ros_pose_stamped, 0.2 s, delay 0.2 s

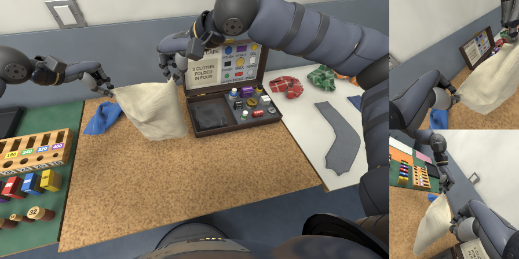R 505 -2 331, 10 15 -98, 57 80 18, 0, tips 13 41 123, 17 52 124, 7 45 63, -10 43 56, -22 42 51. L 557 195 257, 0 -34 -94, -91 39 -14, 0, tips 16 -41 125, 17 -53 126, 6 -45 63, -10 -43 56, -22 -42 51. Base. Head -8 55. Camera 122 -10 625, 57 -8 -82, -14 -99 0
right_pose: {position: {x: 0.5048, y: -0.0025, z: 0.3310}, orientation: {x: 0.304, y: 0.948, z: 0.085, w: 0.027}}
right_gripper: {position: 0.0000}
right_thumb: {thumb_x: 0.0135, thumb_y: 0.0415, thumb_z: 0.1225}
right_index: {index_x: 0.0173, index_y: 0.0518, index_z: 0.1238}
right_middle: {middle_x: 0.0065, middle_y: 0.0450, middle_z: 0.0626}
right_ring: {ring_x: -0.0101, ring_y: 0.0432, ring_z: 0.0558}
right_little: {little_x: -0.0218, little_y: 0.0421, little_z: 0.0506}
left_pose: {position: {x: 0.5569, y: 0.1952, z: 0.2569}, orientation: {x: 0.534, y: -0.828, z: 0.142, w: 0.094}}
left_gripper: {position: 0.0000}
left_thumb: {thumb_x: 0.0160, thumb_y: -0.0405, thumb_z: 0.1247}
left_index: {index_x: 0.0166, index_y: -0.0531, index_z: 0.1258}
left_middle: {middle_x: 0.0065, middle_y: -0.0450, middle_z: 0.0627}
left_ring: {ring_x: -0.0104, ring_y: -0.0427, ring_z: 0.0557}
left_little: {little_x: -0.0220, little_y: -0.0417, little_z: 0.0511}
base: {forward: 0.0000, left: 0.0000, turn_left: 0.000}
head: {pan: -0.140, tilt: 0.958}

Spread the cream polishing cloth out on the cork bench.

right_pose: {position: {x: 0.5182, y: -0.0103, z: 0.3270}, orientation: {x: 0.438, y: 0.894, z: 0.086, w: 0.043}}
right_thumb: {thumb_x: 0.0190, thumb_y: 0.0689, thumb_z: 0.1088}
right_index: {index_x: 0.0220, index_y: 0.0255, index_z: 0.1082}
right_middle: {middle_x: 0.0065, middle_y: 0.0447, middle_z: 0.0632}
right_ring: {ring_x: -0.0102, ring_y: 0.0434, ring_z: 0.0558}
right_little: {little_x: -0.0209, little_y: 0.0414, little_z: 0.0511}
left_pose: {position: {x: 0.5512, y: 0.2050, z: 0.2851}, orientation: {x: 0.563, y: -0.818, z: 0.117, w: 0.029}}
left_thumb: {thumb_x: 0.0192, thumb_y: -0.0754, thumb_z: 0.1065}
left_index: {index_x: 0.0232, index_y: -0.0192, index_z: 0.1060}
left_middle: {middle_x: 0.0065, middle_y: -0.0442, middle_z: 0.0632}
left_ring: {ring_x: -0.0107, ring_y: -0.0429, ring_z: 0.0553}
left_little: {little_x: -0.0216, little_y: -0.0417, little_z: 0.0511}
head: {pan: -0.143, tilt: 0.957}
